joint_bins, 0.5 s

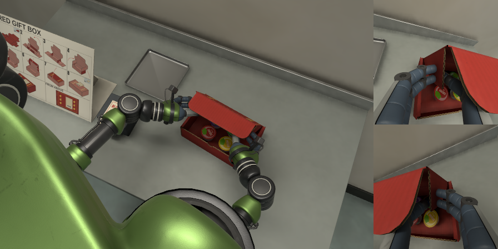R joints 3 -14 99 78 -62 37, 531 -102 151, 79 30 -53, 16 -94 -29, 0, tips 0 -8 144, 12 8 145, -12 8 144. L joints 0 -17 102 78 -53 38, 520 104 152, 82 -22 -53, -7 -95 29, 0, tips 0 11 144, 12 -6 144, -12 -6 144. Torso joints 763. Base. Camera 59 -251 1147, 34 30 -89, 62 -79 -2

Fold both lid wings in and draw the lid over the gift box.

134 123 111 124 122 52 0 128 128 128 128 128 128 128 129 128 134 123 111 128 120 52 0 128 128 128 128 128 128 128 128 128 128 128 128 128
